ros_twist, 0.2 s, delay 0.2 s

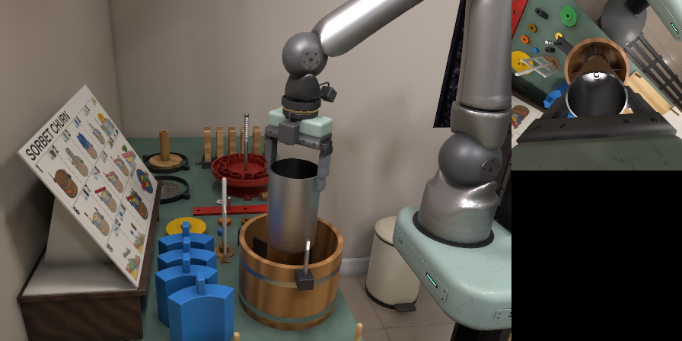R 405 14 287, 0 1 -100, -71 71 0, 100. Base. Camera 595 734 632, -14 -90 -41, -99 14 3

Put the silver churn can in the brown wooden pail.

twist: {linear: {x: 0.000, y: -0.002, z: -0.193}, angular: {x: 0.00, y: 0.00, z: 0.00}}
gripper: {position: 0.089}
cmd_vel: {linear: {x: 0.000, y: 0.000}, angular: {z: 0.00}}
